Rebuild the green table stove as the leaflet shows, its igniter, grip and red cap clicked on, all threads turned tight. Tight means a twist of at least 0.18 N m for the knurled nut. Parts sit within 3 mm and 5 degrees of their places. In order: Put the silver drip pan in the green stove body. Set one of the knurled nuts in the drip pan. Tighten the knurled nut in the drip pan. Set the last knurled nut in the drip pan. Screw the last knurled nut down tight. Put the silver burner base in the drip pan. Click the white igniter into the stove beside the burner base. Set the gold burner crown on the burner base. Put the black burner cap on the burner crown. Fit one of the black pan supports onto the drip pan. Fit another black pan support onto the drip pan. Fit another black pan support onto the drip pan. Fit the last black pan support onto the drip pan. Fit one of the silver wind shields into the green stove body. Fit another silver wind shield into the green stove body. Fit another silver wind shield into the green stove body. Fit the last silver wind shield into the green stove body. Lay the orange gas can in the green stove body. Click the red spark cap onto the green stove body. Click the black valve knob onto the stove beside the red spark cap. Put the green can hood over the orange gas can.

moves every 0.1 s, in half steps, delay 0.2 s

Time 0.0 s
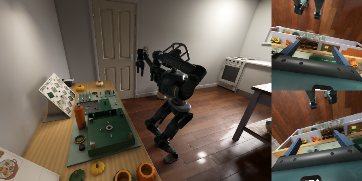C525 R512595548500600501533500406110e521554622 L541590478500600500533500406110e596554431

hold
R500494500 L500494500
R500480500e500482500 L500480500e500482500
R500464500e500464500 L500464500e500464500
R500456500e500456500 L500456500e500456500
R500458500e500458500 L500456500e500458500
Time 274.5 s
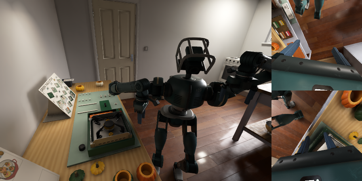C525 R511615391502600498466499406048e466589446 L629578388500600500599500484110e697541414

R401490475499486498500
R401490475499486498500
R401490475500486500500e502490495
R401490475500486500500e504482489
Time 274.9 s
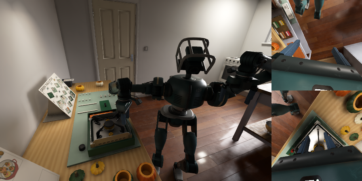C525 R489612386504600499476500403048e465591450 L629578388500600500599500484110e697541414

R400490473499486498500e506480484
R400492473499486498500e509480472
R402500472498486501500e512482468
R404510473498486501500
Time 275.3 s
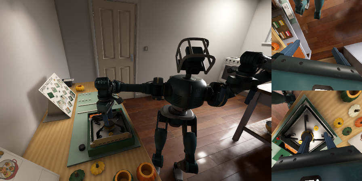C525 R466610380506600500487501401048e465588448 L629578388501600500599499484110e697542414

R412526476500486500500
R422542479500488500500
R434560480499488503500
R448576482499488503500
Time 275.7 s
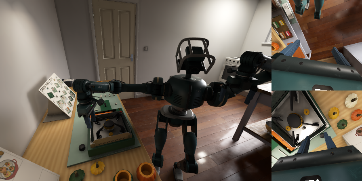C525 R445613375508600500497501400048e469585440 L629578388500600500599500484110e697542414

R463584486500490500500
R476588491500490500500
R486578493500492500500
R492564497500494500500
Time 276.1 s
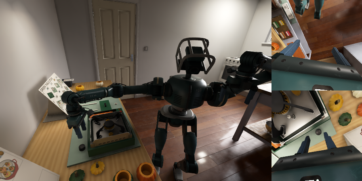C525 R433628372509600501506501400048e472588431 L629578388501600500599499484110e697542414

R498546496
R499532498498498501500
R500518500
R500506500
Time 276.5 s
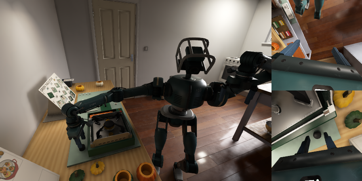C525 R431643372510600502511501401048e472594430 L629578388501600500599499484110e697542414

hold
hold
R500500500
hold
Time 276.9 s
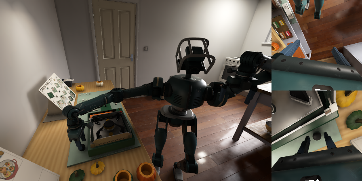C525 R431645371509600501511500401048e472595430 L629578388501600500599499484110e697542414

hold
R494514501501500506500
R487530501501500511500
R490534502
R497530499499500503500
R500518500
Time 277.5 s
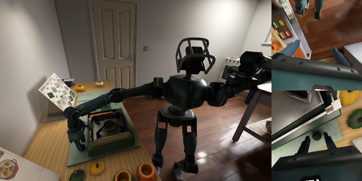C525 R430648372505600502511501401048e471596432 L629578388501600500599499484110e697542414

R500506500
hold
R500500500500500500460
R500500500500500500460
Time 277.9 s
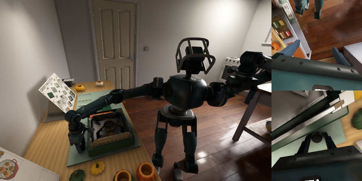C525 R430653372504600501511501401048e471598433 L629578388501600500599499484110e697542414

R500500500500500500460
R500500500500500500463
hold
hold
